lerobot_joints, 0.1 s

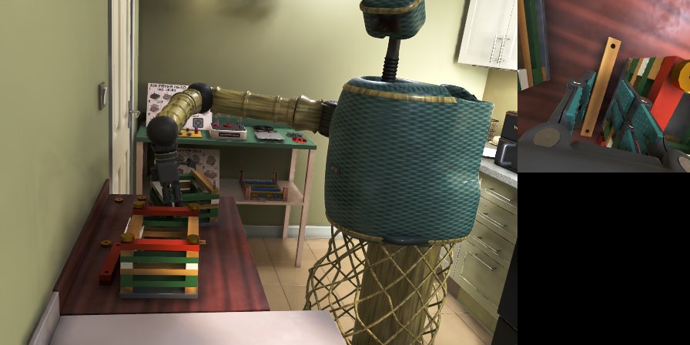R joints 93 38 84 105 102 84 -102, 690 -69 119, -15 10 -98, 22 97 6, 36. Torso joints 672. Base. Camera 990 1165 626, -40 -87 -29, -92 39 9
{"j1.pos": 93.2, "j2.pos": 38.3, "j3.pos": 84.4, "j4.pos": 104.9, "j5.pos": 101.9, "j6.pos": 84.5, "j7.pos": -102.0, "grip.pos": 32, "t1.pos": 672.1, "forward.pos": 0.0, "left.pos": 0.0, "turn_left.pos": 0.0}

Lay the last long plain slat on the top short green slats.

{"j1.pos": 92.6, "j2.pos": 38.2, "j3.pos": 83.9, "j4.pos": 105.1, "j5.pos": 101.1, "j6.pos": 83.7, "j7.pos": -101.8, "grip.pos": 32, "t1.pos": 672.1, "forward.pos": 0.0, "left.pos": 0.0, "turn_left.pos": 0.0}
